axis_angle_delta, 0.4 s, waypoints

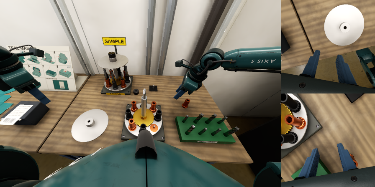R 452 -173 138, 12 27 -96, 91 -41 0, 40. L 319 371 230, 0 -1 -100, -50 -87 0, 36. Base. Camera 110 3 488, 69 3 -72, 4 -100 0

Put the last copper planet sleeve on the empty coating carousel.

right position: 2.6 -8.7 -5.3; rotation: -0.76 0.23 0.61 21.3
left position: 0.0 0.0 0.0
base: 0.0 0.0 0.0
